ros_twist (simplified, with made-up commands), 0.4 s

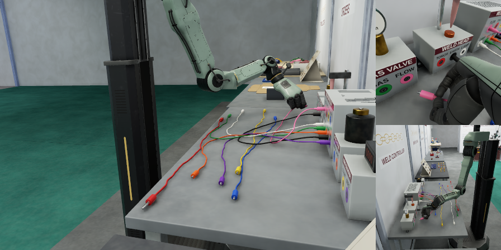R 587 320 37, 34 28 -90, 47 -88 -10, 0, tips 22 44 129, 25 63 131, 8 54 76, -14 51 68. Base. Camera 410 -1217 364, -23 94 -25, 97 23 -5

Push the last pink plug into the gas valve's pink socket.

twist: {linear: {x: 0.010, y: 0.034, z: -0.004}, angular: {x: 0.04, y: 0.02, z: -0.69}}
gripper: {position: 0.000}
thumb: {thumb_x: 0.000, thumb_y: 0.000, thumb_z: 0.000}
index: {index_x: 0.000, index_y: 0.000, index_z: 0.000}
middle: {middle_x: 0.000, middle_y: 0.000, middle_z: 0.000}
ring: {ring_x: 0.000, ring_y: 0.000, ring_z: 0.000}
cmd_vel: {linear: {x: 0.000, y: 0.000}, angular: {z: 0.000}}
